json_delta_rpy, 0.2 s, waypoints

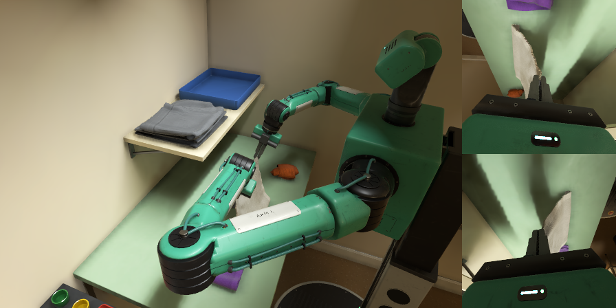R 501 -102 244, 22 26 -94, -95 -15 -27, 2. L 455 145 240, 26 -37 -89, 96 17 21, 3. Base. Camera 63 836 953, 43 -71 -56, -85 -53 2

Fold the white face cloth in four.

{"right": {"position": {"x": 13.0, "y": 1.5, "z": -12.4}, "rotation": {"roll": 0.4, "pitch": -1.2, "yaw": 0.1}, "grip": 0.00}, "left": {"position": {"x": 12.9, "y": 2.3, "z": -12.2}, "rotation": {"roll": 0.1, "pitch": -1.6, "yaw": 0.5}, "grip": 0.01}}
